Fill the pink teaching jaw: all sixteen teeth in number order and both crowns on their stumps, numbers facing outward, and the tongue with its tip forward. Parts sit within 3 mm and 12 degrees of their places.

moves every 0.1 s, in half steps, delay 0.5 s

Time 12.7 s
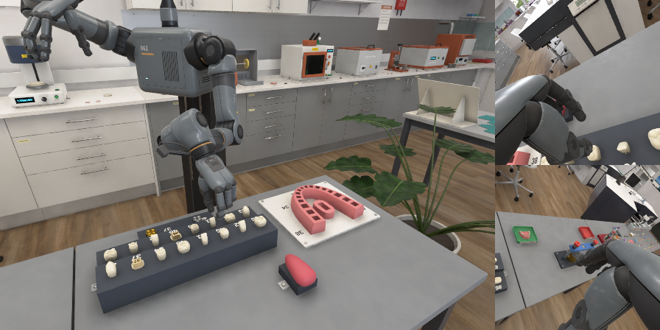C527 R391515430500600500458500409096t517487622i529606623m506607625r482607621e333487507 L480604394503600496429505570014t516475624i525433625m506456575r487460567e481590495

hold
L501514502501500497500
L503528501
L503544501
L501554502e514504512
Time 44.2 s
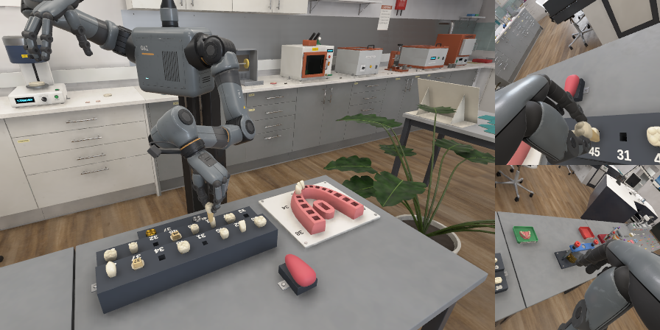C527 R392515430501600500458500409096t517487622i529606623m506607625r482607621e333487507 L484604403500600500410500543007t516471624i525440625m506455564r486458557e497585492

L584502568502468499500t504489497e472520554
L584502568502468499500e471518548
L584502568501468497500e475512543
L582500569499468498500e481508538
L582502569500466500500e484506531
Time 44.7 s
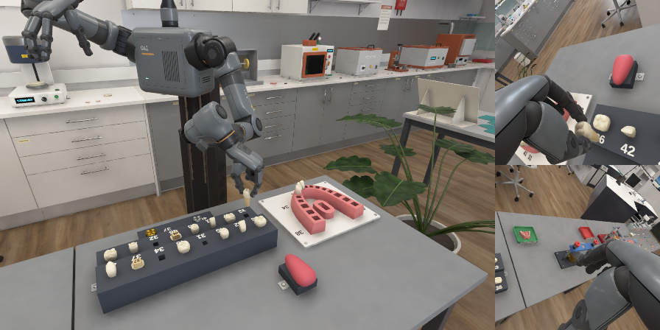C527 R392515430500600500458500409096t517487622i529606623m506607625r482607621e333487507 L508604421500600500401500516007t516471624i525440625m506455564r486458557e501589508

L580502570502466499500e490504525
L578506570502466499500e499500526
L568516562502470499500
L549534543501480497500
L526544524501488497500
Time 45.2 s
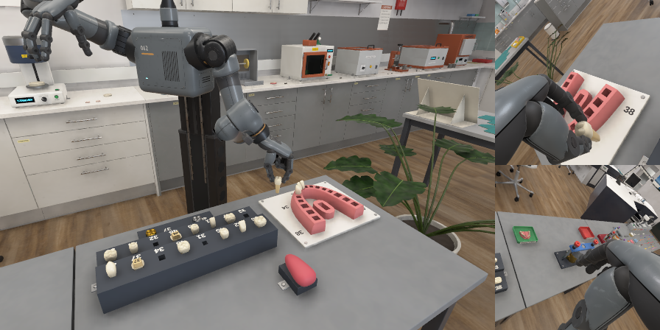C527 R392515430501600500458500409096t517487622i529606623m506607625r482607621e333487507 L531604441500600500401500485007t517471624i525439625m506455564r486458557e494592519

L511540510
L501528502
hold
hold
hold
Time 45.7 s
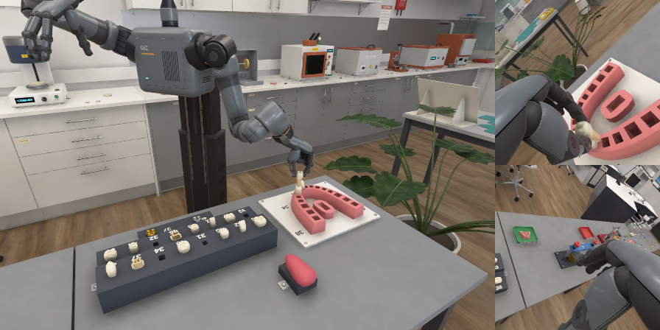C527 R392515431500600500458500409096t517487622i529606623m506607625r482607621e333487507 L546611455501600501407501463007t517471624i525439625m506455564r486458557e493592526

L500500500
hold
L501500497
hold
L500500500
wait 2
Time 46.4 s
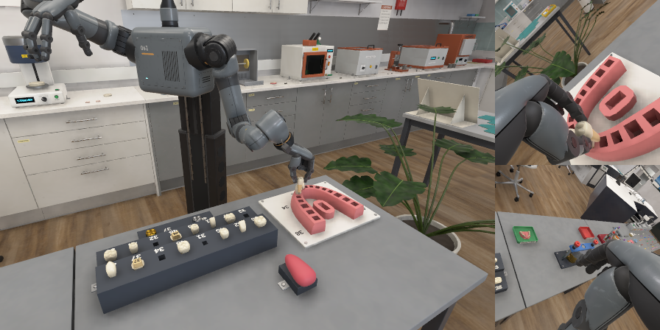C527 R392515430500600500458500409096t517487622i529606623m506607625r482607621e333487507 L547614456501600501407501463007t517471624i525439625m506455564r486458557e492592527

L499510503497502502500
L501522506493502504500
L500528504
L501534502
L500536500
L500534500
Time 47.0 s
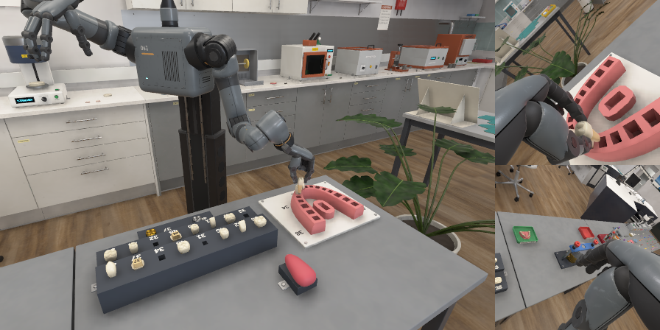C527 R392515430500600500458500409096t517487622i529606623m506607625r482607621e333487507 L547615455501600501407501463007t517471624i525439625m506455564r486458557e492592527

L500528500
L500520500t501492498i499508498e503498505
L499510503t501497499i500503499
L501504502t500501500i500499500
Lt500501500
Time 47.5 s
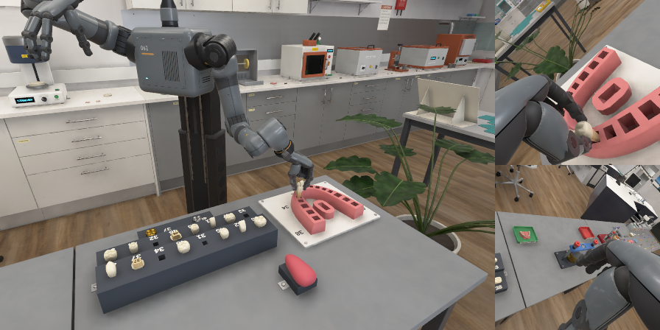C527 R392515430500600500458500409096t517487622i529606623m506607625r482607621e333487507 L547624456499600498407499464007t517471624i525439625m506455564r486458557e490592530

L499500498t500502500i500498500
Lt500502500i500498500
Lt501505500i501493500m500500502r500501502
L500498500t500504500m500501505r500501505
L500484500m500500506r500501505
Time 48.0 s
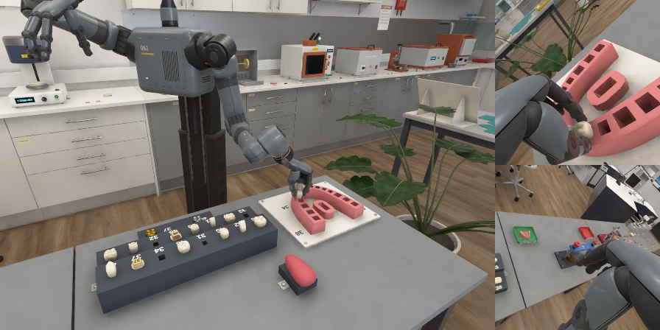C527 R392515430500600500458500409096t517487622i529606623m506607625r482607621e333487507 L547628456499600498407499463009t517472624i525438625m506455564r486458557e490592531

L500464500m500500506r500501506
L495442496500504500500m500500506r500501505
L486430485501510502500r500501504
L466444464503520501500m500500503
L446466446502530499500t500501500i500498500r500500501e511500479
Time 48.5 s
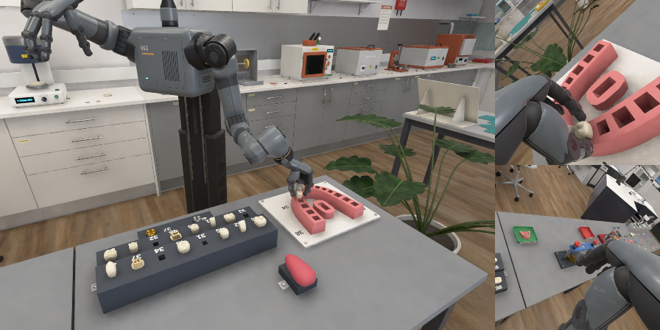C527 R392515430500600500458500409096t517487622i529606623m506607625r482607621e333487507 L547627456499600498407499464017t517477624i525431625m506456567r487459560e490592530

L434484437500536500500m500500501e507500484
L429494438500538500500i500499500e501502483
L427498441500536500500e499502482
L423500444500536500500
L420500446500538500500
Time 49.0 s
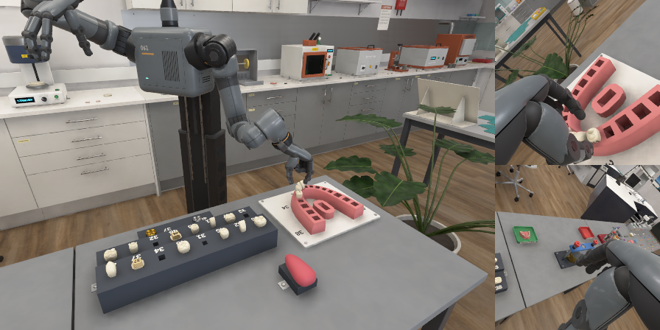C527 R392515431500600500458500409096t517487622i529606623m506607625r482607621e333487507 L541613450499600499403499474018t517478624i526430625m506456574r487460566e492592526

L418500447500538500500
L413500450500536500500e504498476
L407500451500536500500e508496474
L403500456500536500500e498498473
L402500462500536500500
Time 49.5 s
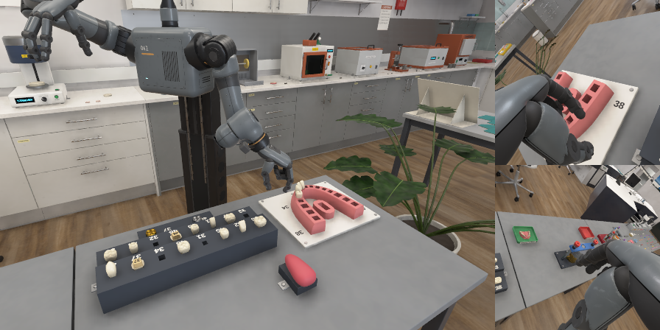C527 R392515430500600500458500409096t517487622i529606623m506607625r482607621e333487507 L521611433499600500400499510019t517478624i526429625m506456575r487460566e492593520

L399498465501536502500
L399500468501534502500
L399506473500532500500
L403514479498528501500
L429532487498520501500
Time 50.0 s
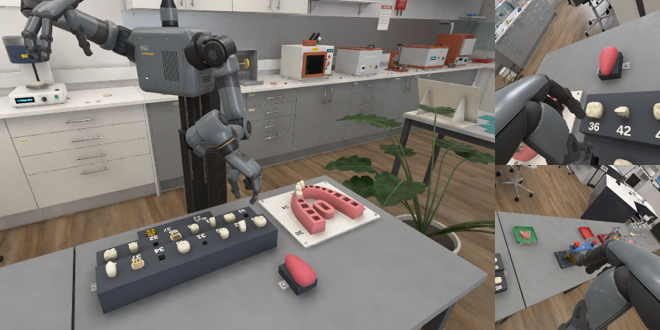C527 R392515430500600500458500409096t517487622i529606623m506607625r482607621e333487507 L496611420501600501410500543019t517478624i526429625m506456575r487460566e491592513

L461548493498512501500e501502502
L486546499e518498503
L500536500e517498501
L503520501501500502500
hold
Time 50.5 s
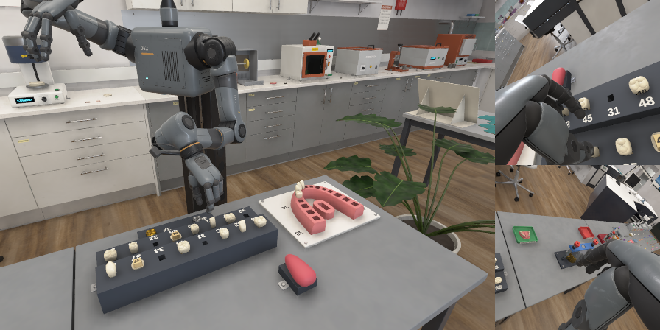C527 R392515430500600500458500409096t517487622i529606623m506607625r482607621e333487507 L469614412501600501427500568019t517478624i526429625m506456575r487460566e485592507

hold
hold
L500500500
L502506499
L502516499
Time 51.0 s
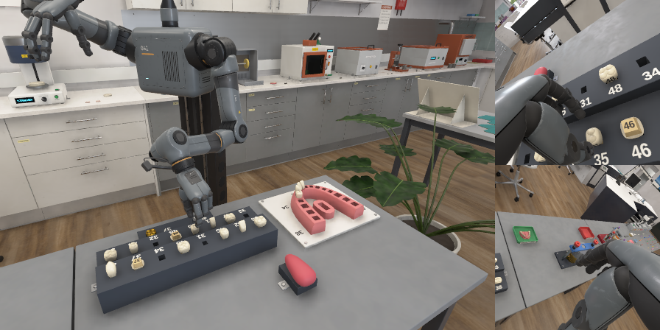C527 R392515430500600500458500409096t517487622i529606623m506607625r482607621e333487507 L466623411501600501429500571019t517478624i526429625m506456575r487460566e488592508

L500524500
L499526503
L501524502t500495500i499506500
L500520500
L500512500t500495500i499506500
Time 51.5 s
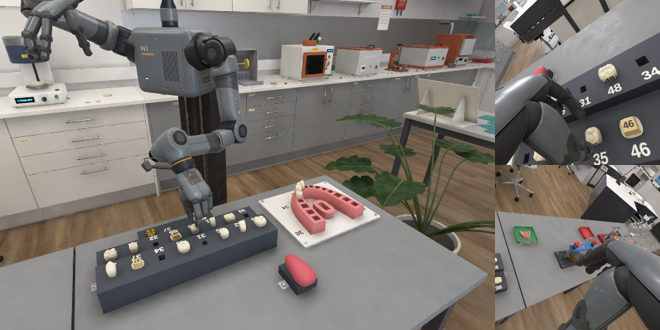C527 R392515430500600500458500409096t517487622i529606623m506607625r482607621e333487507 L466624411500600501429500571019t517478624i526429625m506456575r487460566e488592508

Lt500496500i499506500
L500502500t500496500i499506500
Lt500501500i499507500
L500500500t501497499i500505498
Lt501492498i499508497m500500497r500500498
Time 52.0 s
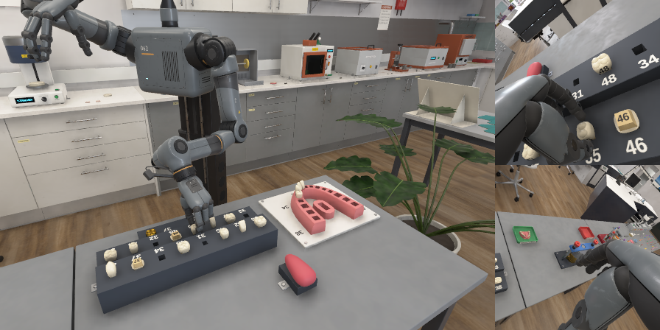C527 R392515430500600500458500409096t517487622i529606623m506607625r482607621e333487507 L466630411501600501429500571013t517474624i525434625m506456575r487460566e488593509

Lt501488497i499510495r500500497
L498492501i499510496m500500497
L498476501t502488497i499511496m500500497r500500497
L500454500m500500497r500500497
L503432501m500500497
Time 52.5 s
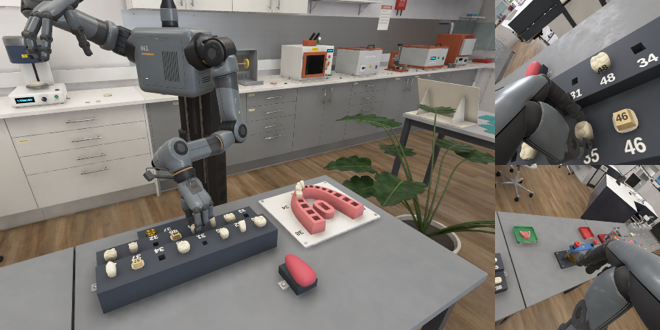C527 R392515430500600500458500409096t517487622i529606623m506607625r482607621e333487507 L466631411501600501429500571010t517473624i525438626m506456575r487460566e488593509

L511420503499496498500t503489498i499511497m500500497r500500497e503496482
L529414506499490498500e506494480
L553424510500482500500m500500497r500499497
L576450517501474502500
L590474520500468500500m500500497
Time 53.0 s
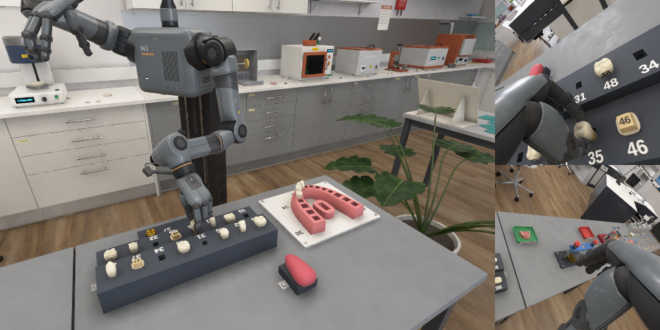C527 R392515430501600500458500409096t517487622i529606623m506607625r482607621e333487507 L466624411500600501429500571008t515472623i525439625m506456570r487460561e487593508

L594490524502466499500m500499498r500499499
L594498527502464499500
L589500530499464498500e518498517
L583500529499464498500
L581500533502464499500
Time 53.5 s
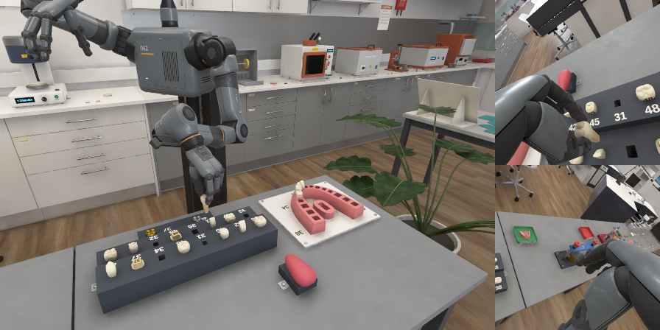C527 R391515430501600500458500409096t517487622i529606623m506607625r482607621e333487507 L480605414500600500419500558008t516472624i525439625m506456566r487459558e490592507

L577500535502466499500
L576500536500466500500
L573500535499464498500
L570500537501464497500
L568500538502464499500e495502503
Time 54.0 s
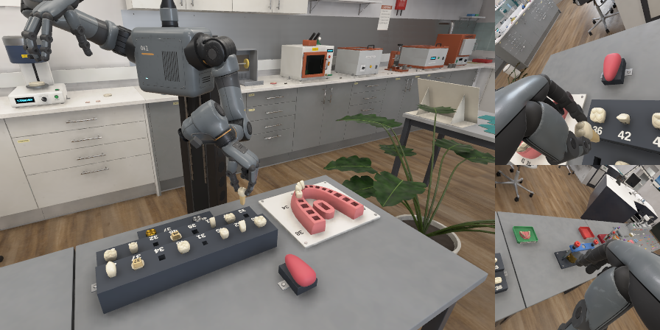C527 R392515430501600500458500409096t517487622i529606623m506607625r482607621e333487507 L504604422500600501404500527008t516472624i525439625m506455564r487458557e493592511

L566498539500464500500e482504497
L562498540500466500500e471506492
L561500542501466497500e471504487
L558504545501464497500e477504488
L554508542500466500500e486502488
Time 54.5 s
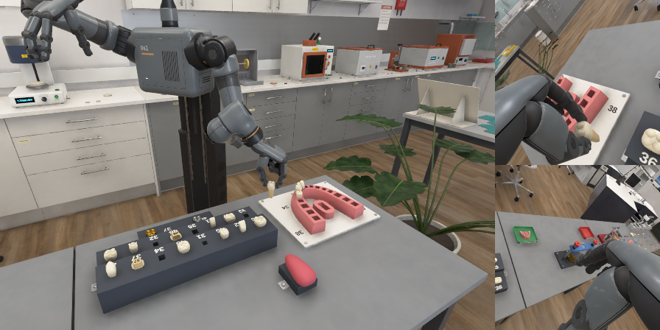C527 R392515430501600500458500409096t517487622i529606623m506607625r482607621e333487507 L525604433500600501400500493008t516472624i525439625m506455564r487458557e493592513

L547518535500472500500e487500489
L532534525502480499500e482502497
L516542514502488499500
L505536504
L501526502
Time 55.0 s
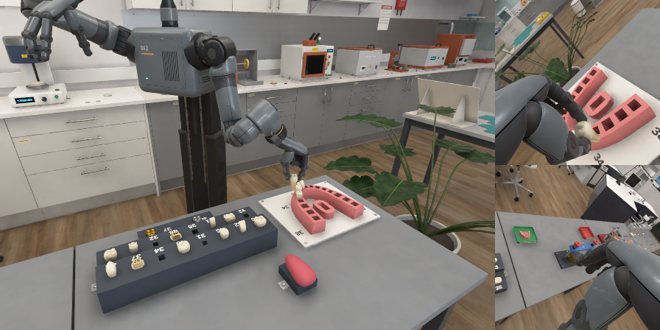C527 R392515430501600500458500409096t517487622i529606623m506607625r482607621e333487507 L541605445500600500408500460008t516472624i525439625m506455564r487458557e487593510

hold
hold
hold
hold
L498508501496502500500
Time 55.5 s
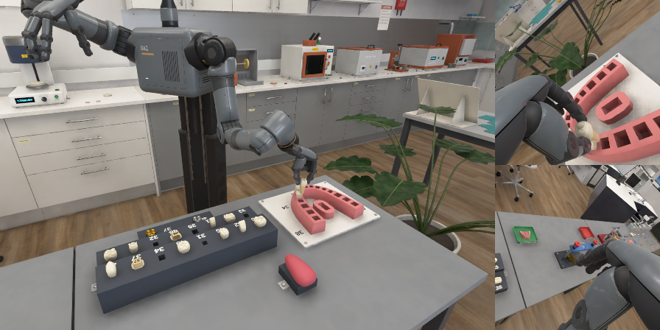C527 R392515430500600500458500409096t517487622i529606623m506607625r482607621e333487507 L547614450499600501414500449008t516472624i525439625m506455564r487458557e484593511

L497520502491502501500
L498530504t504489497r500499499
L499534503
L500536500
L500536500
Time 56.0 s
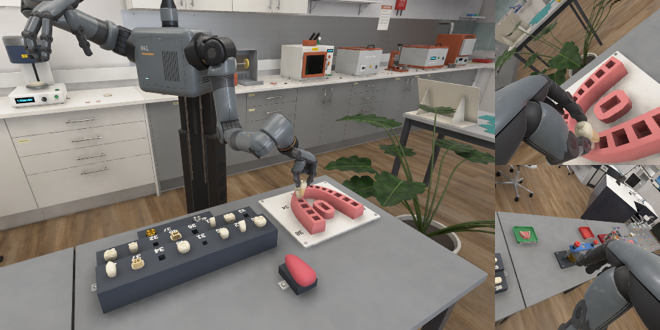C527 R392515430500600500458500409096t517487622i529606623m506607625r482607621e333487507 L547615450499600500414499449008t516472624i525439625m506455564r487458557e483594512

L500528500
L500520500t501492498i499509497
L500512500t501497499i500503499
Lt500501500i500499500
Lt500501500
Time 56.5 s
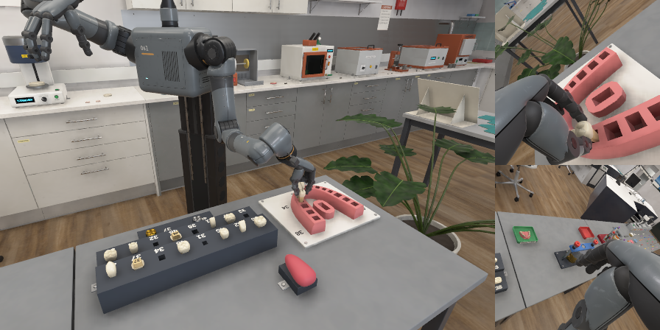C527 R392515430500600500458500409096t517487622i529606623m506607625r482607621e333487507 L547625450499600497414498450009t517472623i525438625m506455564r486457556e481594515

Lt500502500i500498500
Lt500502500i500498500
Lt501505500i501493500m500500502r500501502
Lt500505500i500493500m500501505r500501505
L500484500t500503500m500502507r500501505
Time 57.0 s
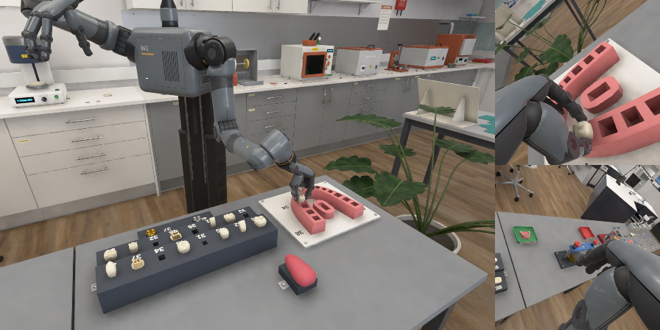C527 R392515430501600500458500409096t517487622i529606623m506607625r482607621e333487507 L547628450499600497414498450011t517473624i525437625m506455564r486457556e480594515

L500466500m500501507r500501505
L498446497500504500500t500499500m500500506r500501505
L494434494500508500500r500501505
L486446485500520500500e514498501
L478468476502530499500t500501500i500499499m500500501
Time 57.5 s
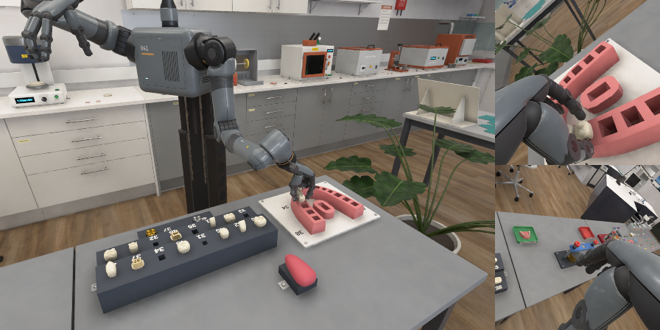C527 R392515430500600500458500409096t517487622i529606623m506607625r482607621e333487507 L547626450499600497414498450019t517479624i526430625m506456568r487458560e480594515

L474482473502534499500t500504500i501496499
L473490472500536500500
L472494470500536500500
L472496470500536500500
L472498470500536500500
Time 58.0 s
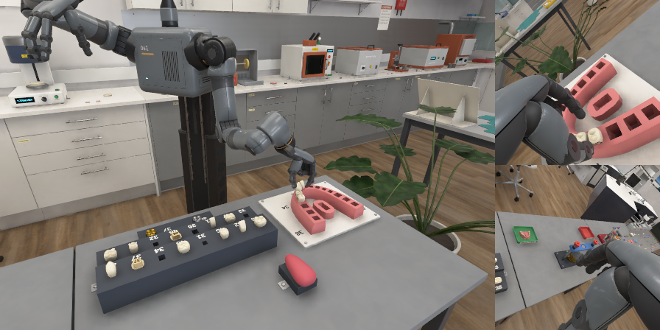C527 R392515430500600500458500409096t517487622i529606623m506607625r482607621e333487507 L544613447499600498407499462019t517478624i526429625m506456574r487459566e483594514

L471498468500536500500
L471500468500534500500
L471500468502534499500e526498512
L469500468502536499500e543494516
L469500468500536500500e546492514
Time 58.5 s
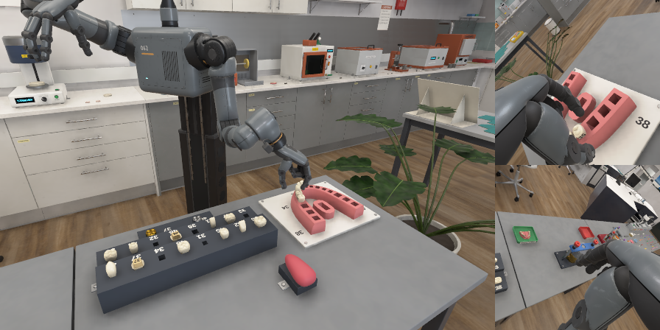C527 R392515430500600500458500409096t517487622i529606623m506607625r482607621e333487507 L537611438499600499400499496024t517482623i526425624m506456575r487459566e483594518

L469500468500536500500e546490510
L468500466500536500500e535490504
L465500465500534500500e521494496
L464502464500534500500
L464504464500534500500
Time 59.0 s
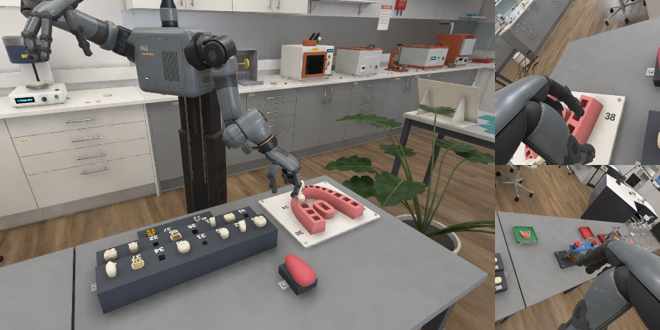C527 R392515430501600500458500409096t517487622i529606623m506607625r482607621e333487507 L529611429500600500405500530024t517482623i526425624m506456575r487459566e491593520

L465506465498534501500
L470510469498530501500
L474514473500524500500
L484516482500516500500
L489520490498508501500
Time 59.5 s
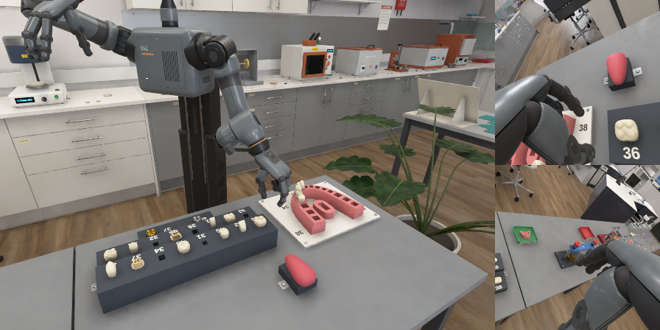C527 R392515430501600500458500409096t517487622i529606623m506607625r482607621e333487507 L519612419501600501420500560024t517482623i526425624m506456575r487459566e497591519

L495516496
L498506501500502500500
hold
hold
L501510502
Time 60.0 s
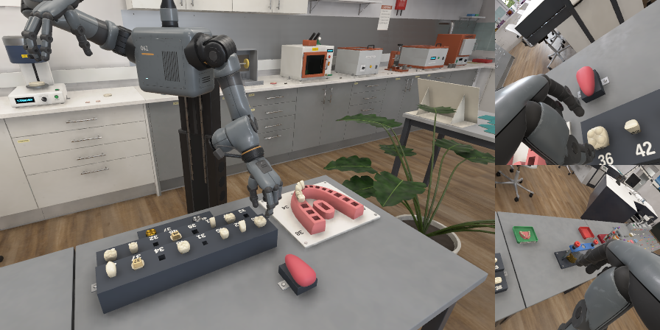C527 R392515430500600500458500409096t517487622i529606623m506607625r482607621e333487507 L513616412501600501433500574024t517482623i526425624m506456575r487459566e499591518

L501522502
L500526500
L500526500t500496500i500502500
L500522500t500494500i500504500
L501516502
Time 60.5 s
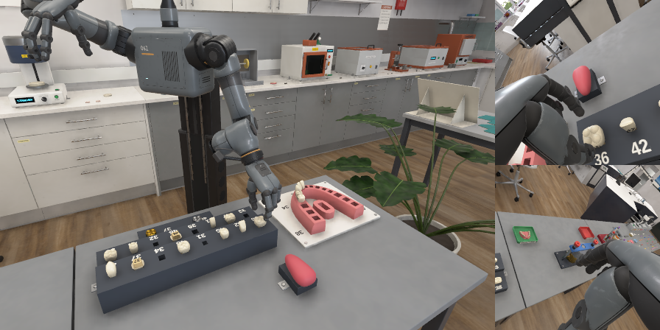C527 R392515430500600500458500409096t517487622i529606623m506607625r482607621e333487507 L513618413501600501434500575024t517482623i526425624m506456575r487459566e499591519

L498508501t500496500i500504500
Lt500496500i500503500
L500500500i500503500
Lt500501500i500503500
Li500503501
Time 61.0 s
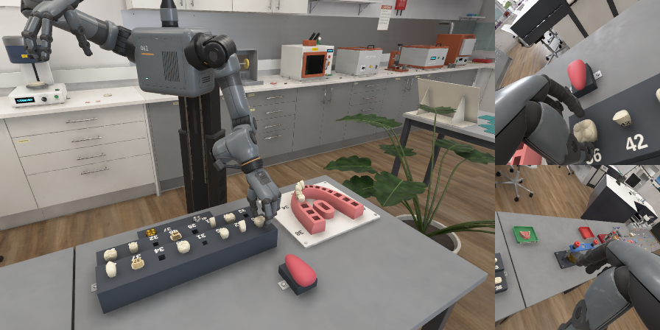C527 R392515430500600500458500409096t517487622i529606623m506607625r482607621e333487507 L513624413501600501434500575018t517477624i526428624m506456575r487459566e498591520

Lt500499500i500499501
Lt500494499i500502499
Lt501490498i500506498m500500497r500500497
Lt501489497i499509497
Lt501490498m500500497r500500497
Lt501490498i499509498m500500497r500500497
Lt502490498m500500497r500500497
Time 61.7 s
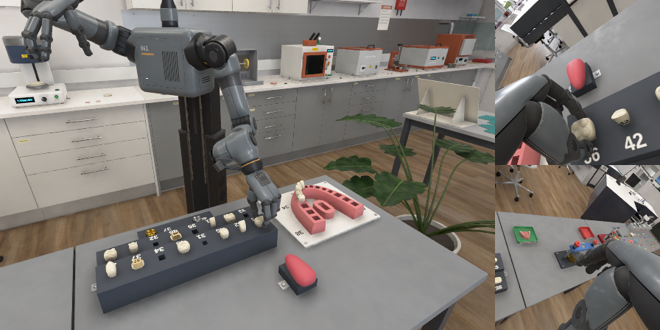C527 R392515430500600500458500409096t517487622i529606623m506607625r482607621e333487507 L513624413501600501434500575015t517475624i525432625m506456575r487459566e498591520

Lm500500497r500500497
L500496500m500500497r500500497
L500482500e508496498
L500464500m500500497r500499498
L501442502500498500500
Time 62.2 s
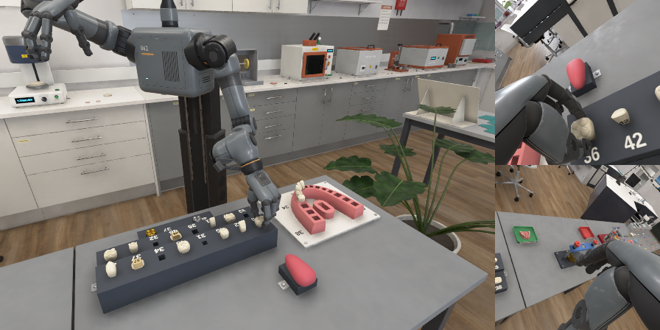C527 R392515430500600500458500409096t517487622i529606623m506607625r482607621e333487507 L513625413501600501434500575012t516474623i525433625m506456570r487459561e498591520

L505426504500494500500t502493499i500506499m500500497r500499498
L518432515500484500500t502496499i500503499m500499499r500499499
L532450525500472500500i500504499m500499501r500500501
L538470531502466499500t501495499i499505498
L537484529502464499500t501493499i499507498m500500501r500500501
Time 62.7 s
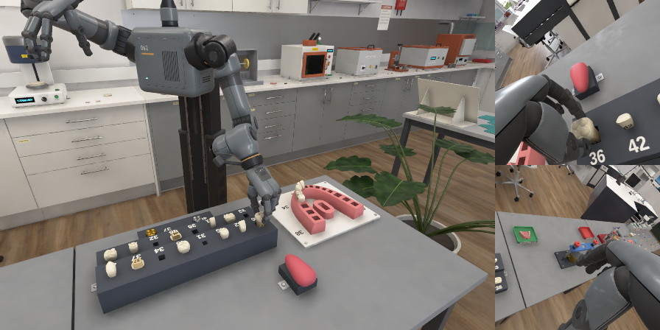C527 R392515430500600500458500409096t517487622i529606623m506607625r482607621e333487507 L513617413501600501433500575012t516473623i525433625m506456566r487459558e499590519

L536492528500464500500t501492499m500500499r500499499
L536496528500464500500t501491498i499508498m500500498e496502498
L536498528500464500500t501494499i499505499
L534500526500464500500t502496499i500503499m500500501r500500501
L533500527502464499500r500501502
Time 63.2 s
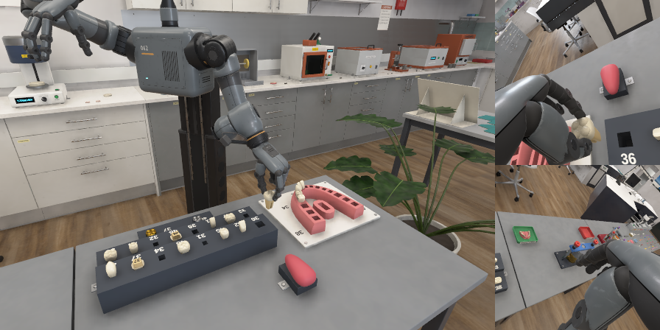C527 R392515430500600500458500409096t517487622i529606623m506607625r482607621e333487507 L521605419501600501417500555013t517474623i525433624m506455566r487458558e497591516

L533498527502466499500i500504499m500501503
L531500523500466500500t501496499
L531500523500464500500
L529500525502464499500
L529500525500464500500
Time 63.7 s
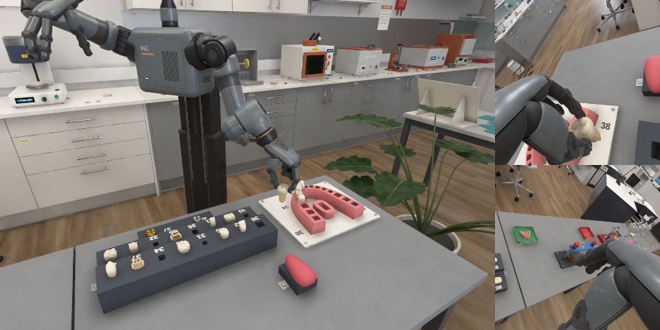C527 R392515430500600500458500409096t517487622i529606623m506607625r482607621e333487507 L531604427500600501403500523013t517473623i525432624m506455565r487458558e495591515

L529500525500464500500e502498487
L528502523500466500500
L529502520502466499500
L527504521502464499500
L527508521499464498500e482500474
